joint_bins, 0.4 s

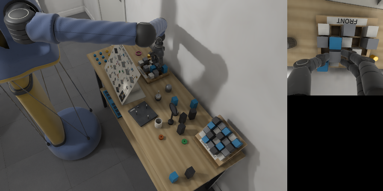R joints 87 27 -116 83 -63 1 51, 836 -170 99, 0 1 -100, -8 100 1, 30, tips 0 -27 176, 15 25 178, -15 26 178. Torso joints 889. Base. Camera 246 -1256 1296, 24 56 -79, 92 -40 0

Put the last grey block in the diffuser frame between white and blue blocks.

125 125 124 124 134 128 127 25 128 128 128 128 128 128 128 128 128 130 128 128 128
